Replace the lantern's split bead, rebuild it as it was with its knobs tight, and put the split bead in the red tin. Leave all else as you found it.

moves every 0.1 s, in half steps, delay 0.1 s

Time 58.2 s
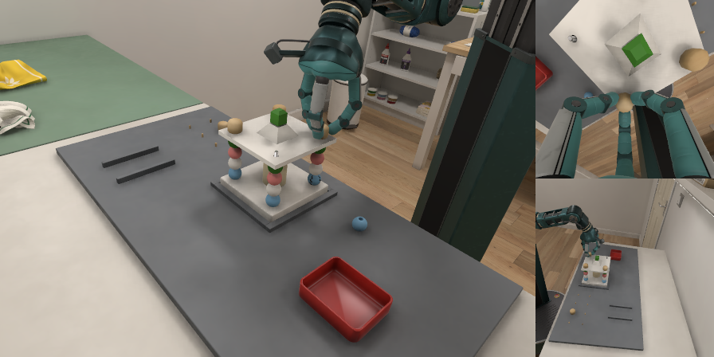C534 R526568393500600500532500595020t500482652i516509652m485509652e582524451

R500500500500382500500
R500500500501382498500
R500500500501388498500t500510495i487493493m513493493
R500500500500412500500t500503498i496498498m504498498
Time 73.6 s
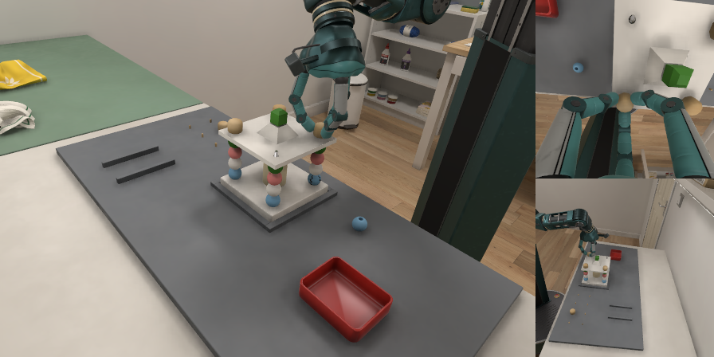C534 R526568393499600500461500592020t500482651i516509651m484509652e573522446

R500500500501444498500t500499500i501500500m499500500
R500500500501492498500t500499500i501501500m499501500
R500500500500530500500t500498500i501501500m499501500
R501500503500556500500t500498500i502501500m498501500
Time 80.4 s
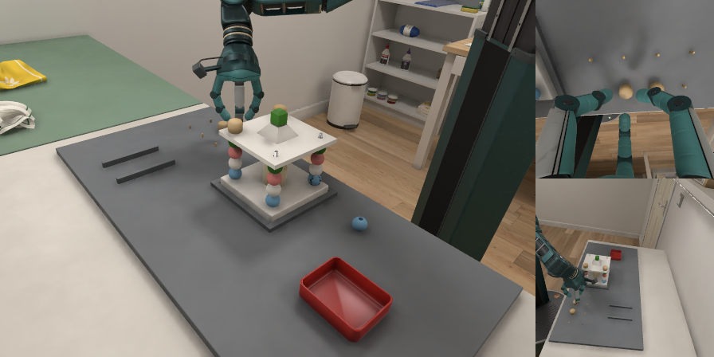C534 R487587443500600500490500600039t500472653i524514652m476514653e549515458

R524450467500536500500
R524454463500536500500
R527456462500536500500
R527458460500536500500
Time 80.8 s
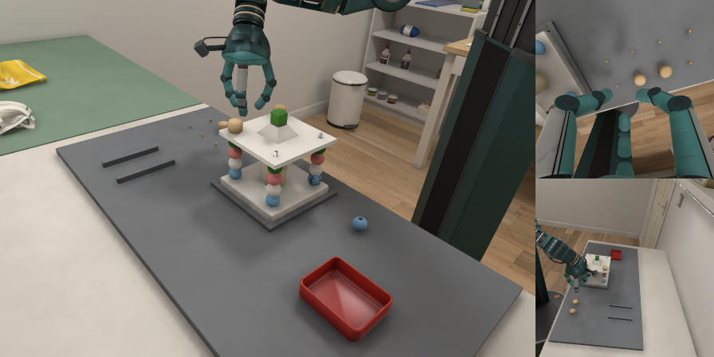C534 R492577435500600500516500599039t500471653i524514652m476514653e560520456

R530460459500536500500
R530462459500536500500
R531464457500538500500
R530466454500538500500
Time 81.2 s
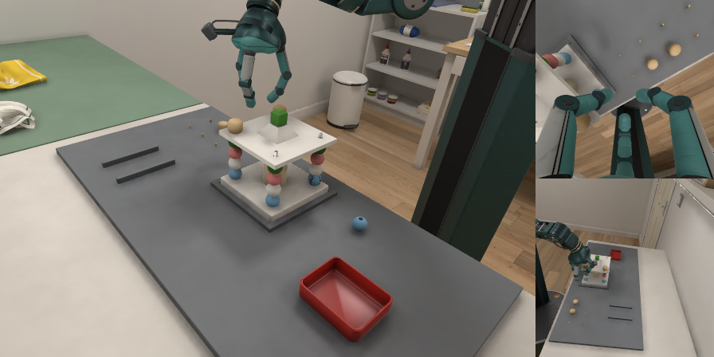C534 R498568427500600500541500591039t500472653i524514652m476514653e569522454

R533470453498536499500
R533474453498536499500
R532484455500534500500
R527496460500530500500
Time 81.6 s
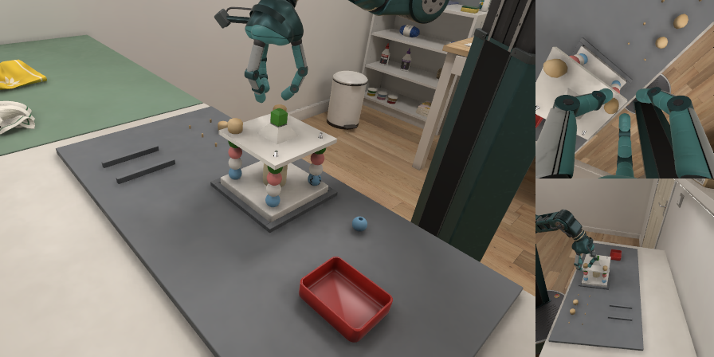C534 R505562417500600500563500577039t500472653i524514652m476514653e575523452

R522514473500526500500
R511526485500520500500t500504500i498499500m503498500
R505528494500512500500t500509500i493496500m508495500
R501522498t500503499i497498499m504498499
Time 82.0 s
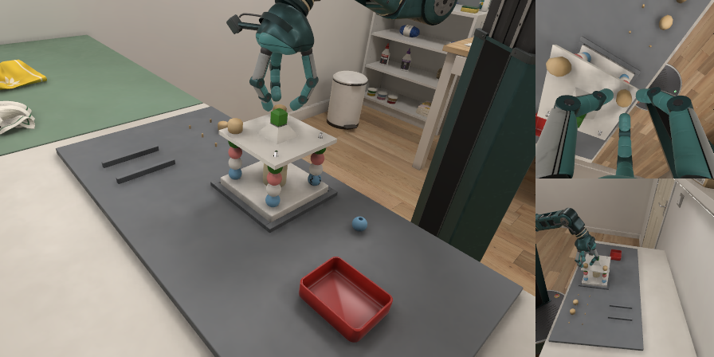C534 R508565412500600500576500566036t500474653i523513652m477513653e579524452

R500514500t500509497i489494496m511493495
R500510500t500505500i497498500m504498500
Rt500503501m498501501
Rt500501499i497498499m504497498
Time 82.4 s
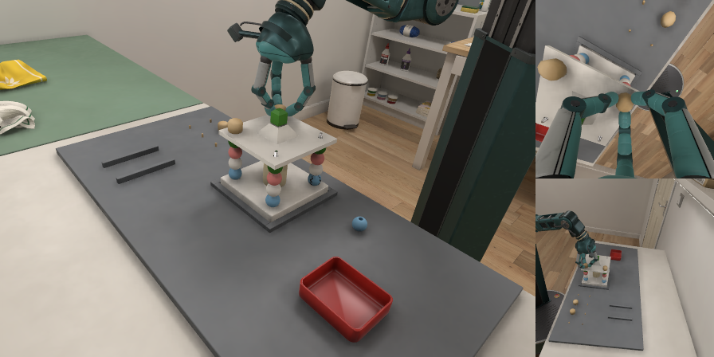C534 R508568412499600500576500565023t500481652i517510652m483510652e580524452

Rt500509494i486492492m515492491
Rt500516491i479488486m523487486
Rt500510495i486492492m515492492
R502500501500496500500t500508497i487493493m514492493
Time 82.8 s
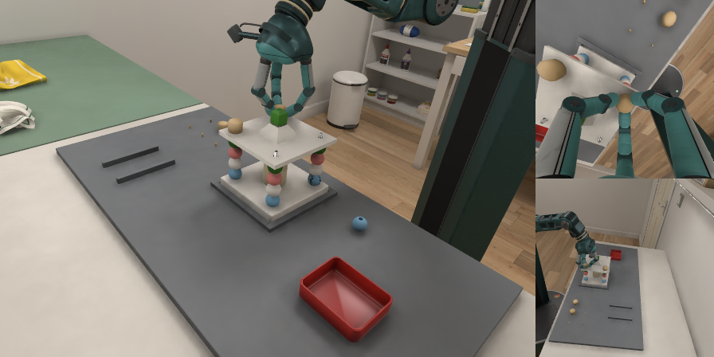C534 R508568412500600500576500565020t500482650i516509651m484509651e580524452

R501500503500484500500i488493494m513493493
R501500503501448498500t500507497i488494494
R501500503501410498500t500509496i487493493m514493493
R501500503501388498500t500510495i485492492m516492492
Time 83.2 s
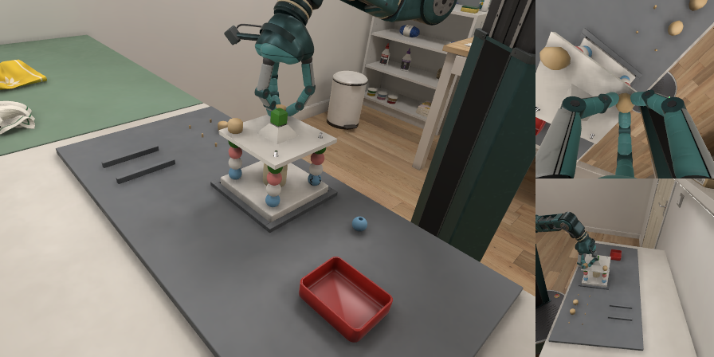C534 R509568412500600500558500581020t500481651i516509651m484509651e579524452

R499500502500382500500t500512494i483491490m517491490
R499500502500380500500i483491490m518490490
R499500502498384499500t500509496i487493493m514492493
R499500502499408497500t500503499i495498498m505497498
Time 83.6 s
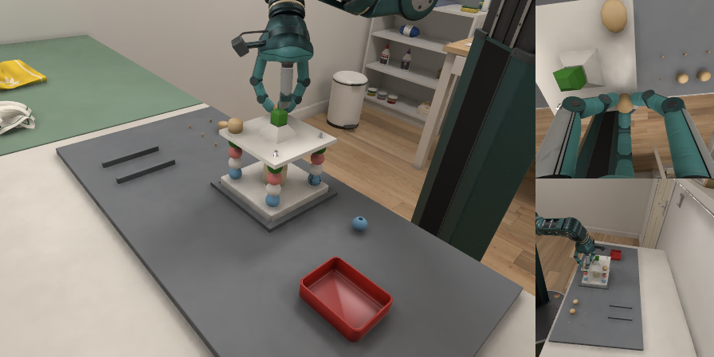C534 R509568412499600500480500598020t500482651i516509651m484509651e569522450

R499500502501440498500t500499500i501500500m499500500
R499500502501486498500t500499500i501501500m499501500
R499500502500530500500t500498500i502501500m499501500
R499500502500572500500t500498500i502501500m498501500
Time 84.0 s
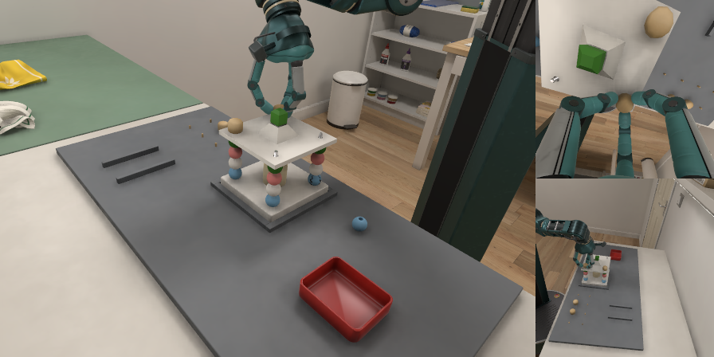C534 R509568412500600500452500587024t500480651i517510651m482510652e562520448

R502500501502600501500t500497500i502501500m497501500
R502500501500614500500i502501500
R501500498500618500500t500500501i500500501m501499501
R501500498500616500500t500502501i498499501
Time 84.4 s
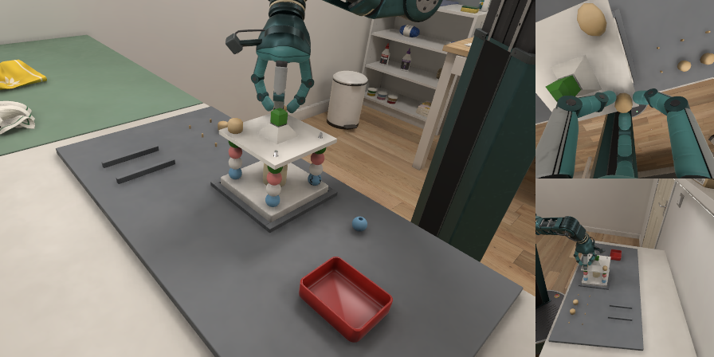C534 R509568413500600500520500598029t500477651i519511651m480512652e572523451

R501500498499610502500m503498501
R501500498498578504500t500504500i497498500m504498500
R499498497499540502500t500504500i497498500m501499500
R498498499500508500500t500502499i497498499m504497498
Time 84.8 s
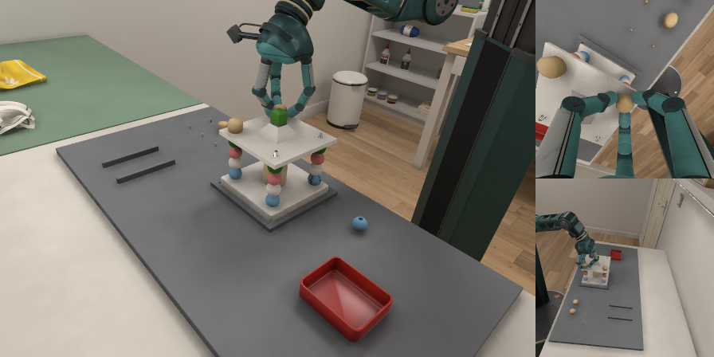C534 R509568412500600500576500565024t500480652i518510652m482510653e580524452

R500500500500484500500t500505497i491495495m510494495
R501502503500444500500t500509495i486492492m515491492
R501500503501406498500i486492492
R499500502500386500500t500509496i486492492
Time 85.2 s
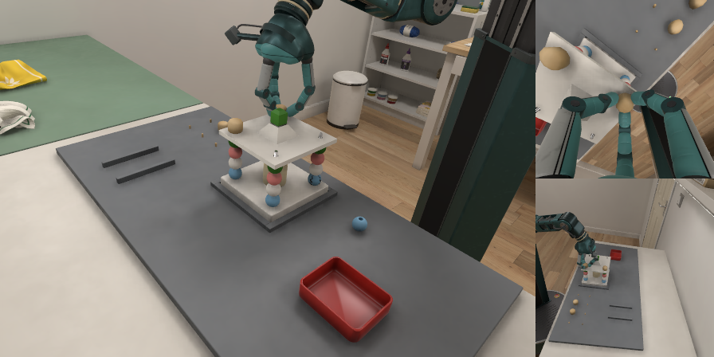C534 R509568412500600500559500581021t500481651i516509652m484509652e579524452

R497500501500382500500t500511495i484491491m516491491
R497498501500380500500t500512495i482490490m518490490
R497498501500386500500t500510496i485492492m514492492
R498498499499408497500t500503499i495497498m505497498
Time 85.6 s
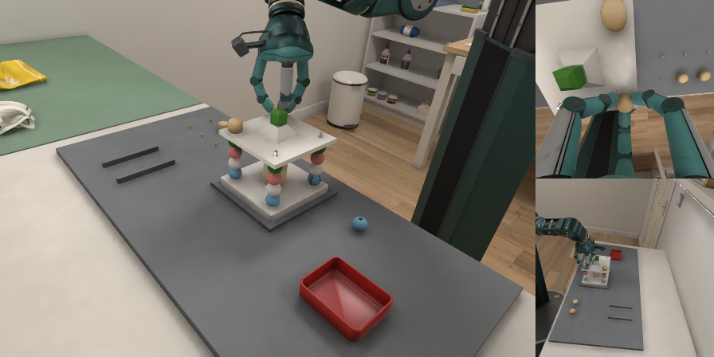C534 R509568412499600500480500598020t500482651i516509652m484509652e569522450

R500498500499440497500t500499500i501500500m499500500
R500500500500486500500t500498500i501501500m499501500
R500500500500528500500t500498500i501501500m499501500
R500500500500570500500t500498500i502501500m498501500
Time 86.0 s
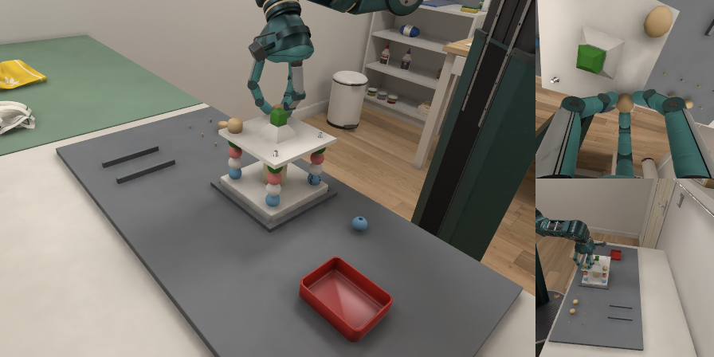C534 R508568412499600500452500588025t500480651i518510652m482510652e562520448

R502500501501600498500t500496500i503502500m497502500
R502500501500614500500
R502500501500618500500t500501501i498499500m503498500
R503500499500618500500i496498500
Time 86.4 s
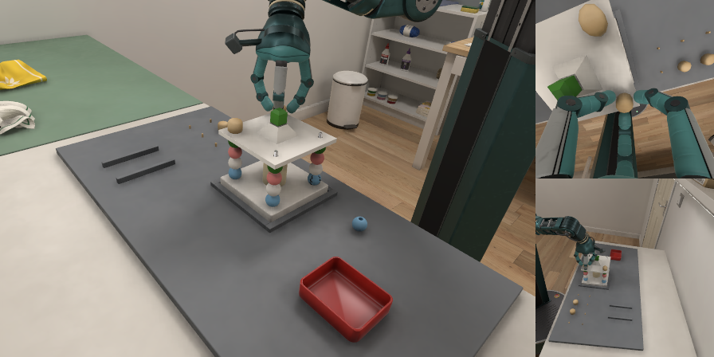C534 R508568412500600500520500598031t500476652i521512652m479512652e571523451

R501500498499610502500t500503501
R499500497499578502500t500505500i496498500m503498500
R499500497499540502500t500503499i496498498m504498498
R500500500500508500500t500508496i489494494m512493494
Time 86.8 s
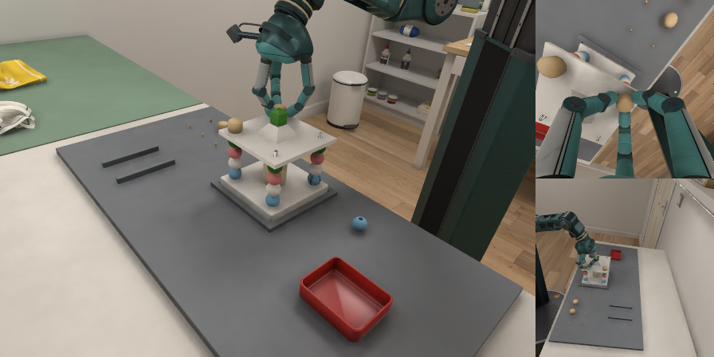C534 R509568412500600500576500565024t500480653i517510653m483510653e580524452

R500500500500484500500t500510495i486492492m515491491
R500500500500444500500
R500500500500406500500m514492493
R500498500500386500500t500510495i486492493m514492493
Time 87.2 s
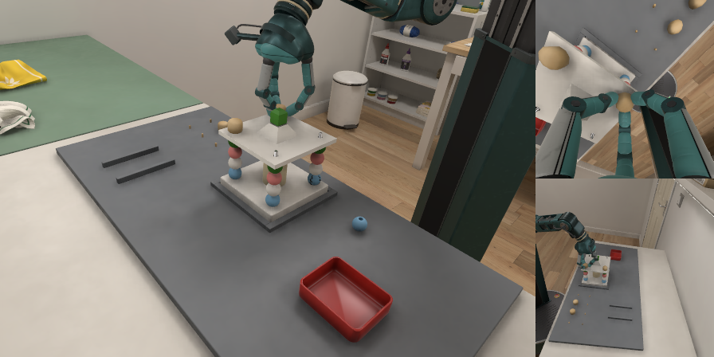C534 R509568412500600500559500581021t500481652i516509651m485509651e579524452

R498498499500382500500t500512494i484491491m515491491
R498500499500382500500t500514493i482490490m517490490
R498498499500386500500t500511495i486492493m513492493
R499498497498410499500t500503499i495497498m505497498
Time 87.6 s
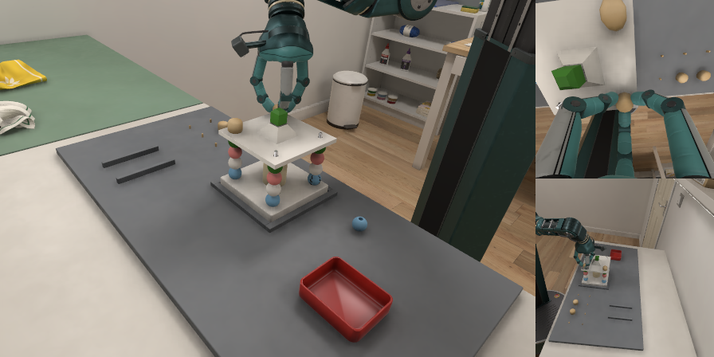C534 R509568413499600500479500598020t500481652i516509651m485509651e569522450

R499498497499442497500t500499500i501500500m499500500
R501500498501488498500t500498500i501501500m499501500
R500500500502530501500t500498500i502501500m499501500
R500500500502572501500t500498500i502501500m499501500
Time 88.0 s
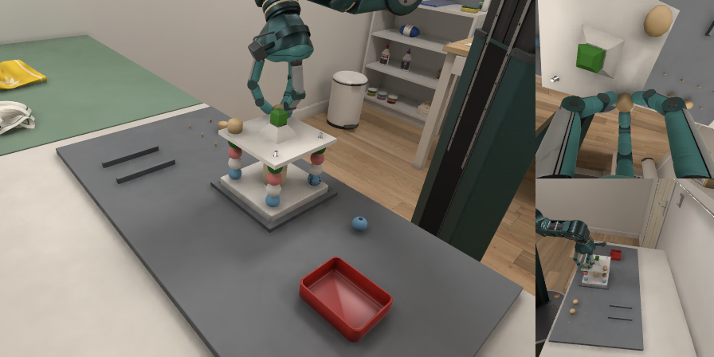C534 R509568412500600500452500588024t500479652i518510652m483510652e562520448

R502500501500600500500t500496500i504502500m495503500
R502500501500614500500t500496500i504502500m494503500
R502500501499618502500t500503500i498499500m502499500
R500500500499618502500m504498500
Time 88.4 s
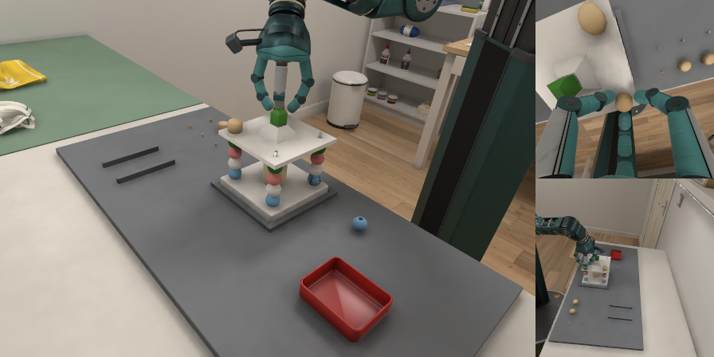C534 R509568412500600500520499598033t500475652i521512652m478513652e571523451

R500500500499610502500
R499500497499578502500t500499500i497498500m504498500
R501500498500542500500i497498500m503498500
R500500500500516500500t500506498i494496497m507496497
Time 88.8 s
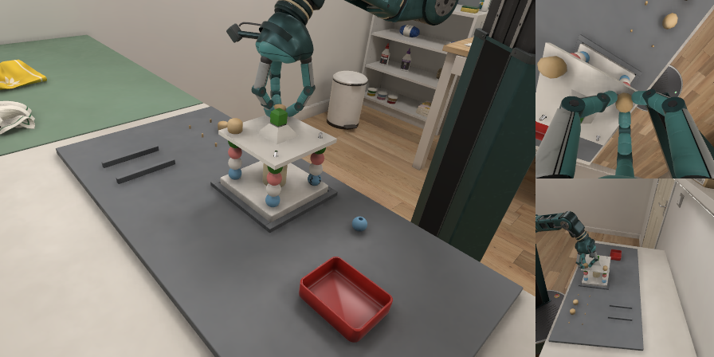C534 R509568412500600500576500565025t500478652i518510652m483510653e580524452

Rt500513495i487492493m514492492
Rt500517493i481489489m519489488
Rt500515493
R500500500500498500500t500514493i483490490
R500500500500492500500
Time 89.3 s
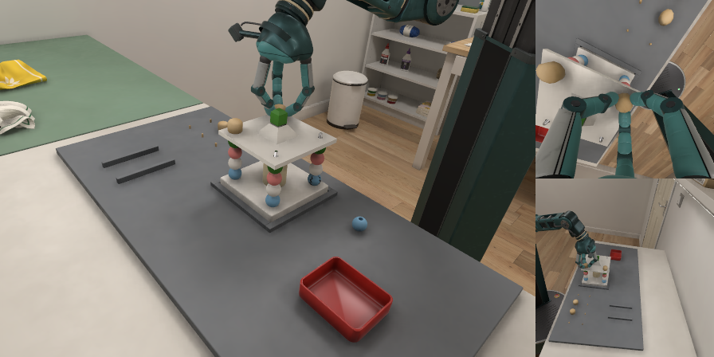C534 R509568412500600500578500562020t500481652i515509651m484509652e580524452

R500500500500478500500
R500500500501442498500i484491490
R500500500501406498500
R500500500500388500500
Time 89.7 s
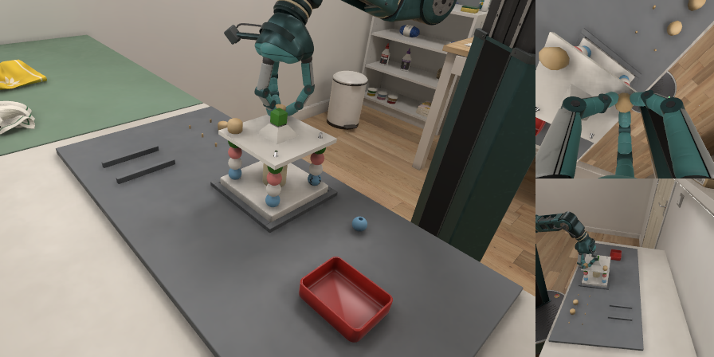C534 R508568412500600501558499581020t500481652i515509651m484509652e579524452

R500500500498384499500
R502500501498382499500
R502500501498386499500t500511495i488494494m514492492
R502500501501410498500t500504498i496498498m505497498
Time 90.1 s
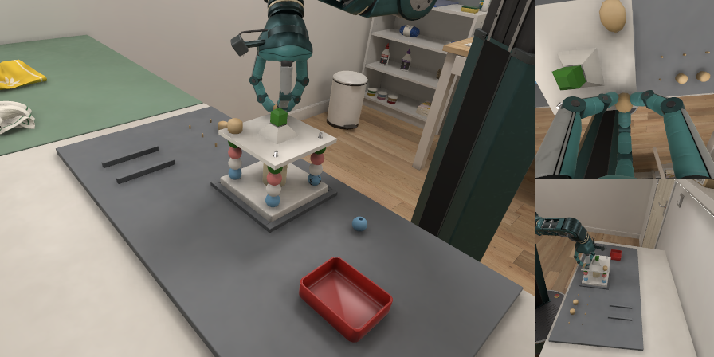C534 R508568412499600500479500598020t500481652i515509651m484509652e569522450

R502500501501442498500t500499500i501500500m499500500
R502500501501486498500t500499500m499501500
R502500501500530500500t500498500i501501500m499501500
R502500501500572500500t500498500i501501500m498501500
